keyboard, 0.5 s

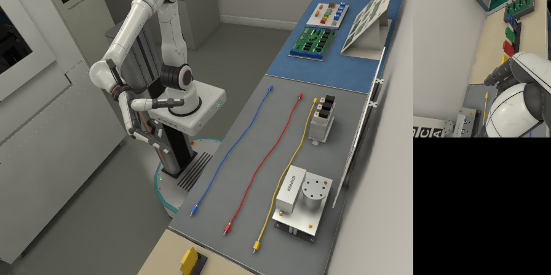R -206 608 594, 94 29 -17, -27 38 -88, 97, tips 21 -16 175, 22 143 178, 9 62 105, -14 57 94, -30 55 85. Base. Camera 977, -12 74 66, 99 16 0

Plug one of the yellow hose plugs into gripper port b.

> a1 s1 B 18 -105 15.6
